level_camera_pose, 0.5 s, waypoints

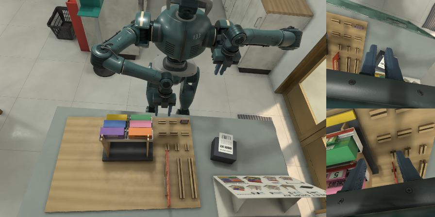R 78 920 564, 0 97 -26, 100 0 3, 56. L 325 701 673, -1 100 1, 100 1 5, 16. Base. Camera 1086, 7 84 54, 100 -9 0
R520730391500597474600500503056 L581675418499600501600501505016 B500500500

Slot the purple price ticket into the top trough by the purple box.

R555755402501597474600500504056
